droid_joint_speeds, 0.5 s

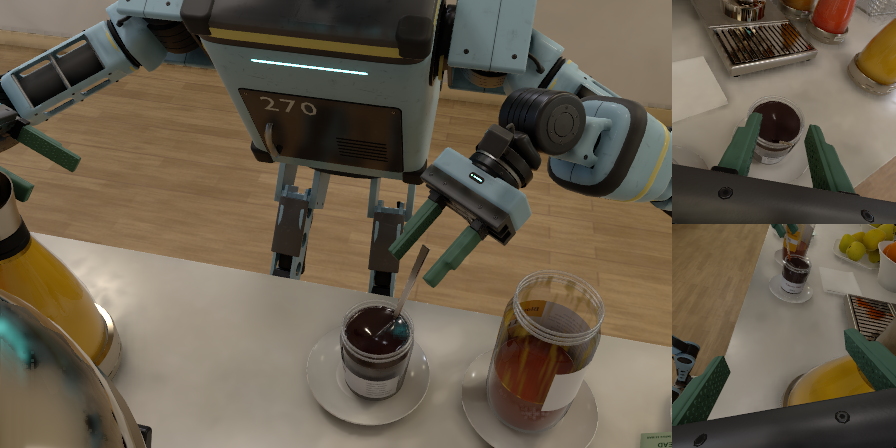R joints 82 49 -18 103 -62 90 -63, 481 -223 217, 3 88 -48, 90 18 39, 110. L joints 69 63 -22 141 -113 66 -152, 469 204 165, 69 -52 -51, -60 -80 0, 43. Torso joints 389. Camera 961 233 665, -72 -17 -68, -24 97 0

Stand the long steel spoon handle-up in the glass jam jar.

[0.00, 0.00, 0.00, 0.00, 0.00, 0.00, 0.00, 0.00, 0.18, 0.20, 0.24, 0.03, 0.44, 0.09, 0.01, 0.10, 0.000]
